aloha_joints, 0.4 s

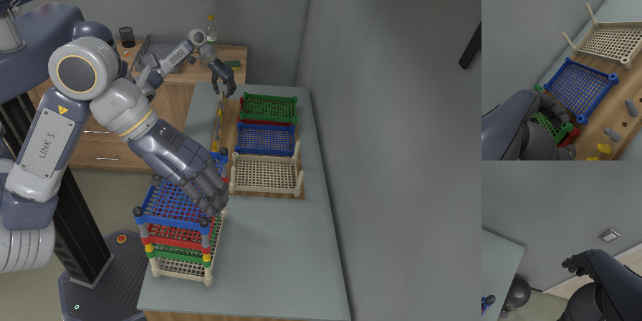R joints 29 102 -37 71 56 -113 27, 560 -208 525, 0 0 -100, 100 0 0, 96, tips 15 -12 123, 21 106 124, 4 106 125, -13 107 122, -28 104 102. L joints 92 45 -35 83 58 -95 -48, 340 578 175, 1 0 -100, -100 10 -1, 32, tips 15 -24 125, 24 -71 125, 6 -70 126, -10 -40 66, -21 -39 60. Torso joints 644. Base. Camera 733 -520 945, -19 68 -71, 95 30 4
[1.613, 0.783, -0.614, 1.450, 1.020, -1.664, -0.833, 0.33, 0.015, -0.024, 0.125, 0.024, -0.071, 0.125, 0.006, -0.070, 0.126, -0.010, -0.040, 0.066, -0.021, -0.039, 0.060, 0.502, 1.774, -0.644, 1.243, 0.984, -1.975, 0.476, 1.00, 0.015, -0.012, 0.123, 0.021, 0.106, 0.124, 0.004, 0.106, 0.125, -0.013, 0.107, 0.122, -0.028, 0.104, 0.102, 0.644, 0.000, 0.000, 0.000]

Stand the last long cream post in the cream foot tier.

[1.629, 0.915, -0.565, 1.093, 1.065, -1.607, -1.087, 0.33, 0.015, -0.024, 0.125, 0.024, -0.071, 0.125, 0.006, -0.070, 0.126, -0.010, -0.040, 0.065, -0.021, -0.039, 0.059, 0.501, 1.775, -0.644, 1.241, 0.984, -1.975, 0.475, 1.00, 0.015, -0.012, 0.123, 0.021, 0.106, 0.124, 0.004, 0.106, 0.125, -0.013, 0.107, 0.122, -0.028, 0.104, 0.102, 0.644, 0.000, 0.000, 0.000]
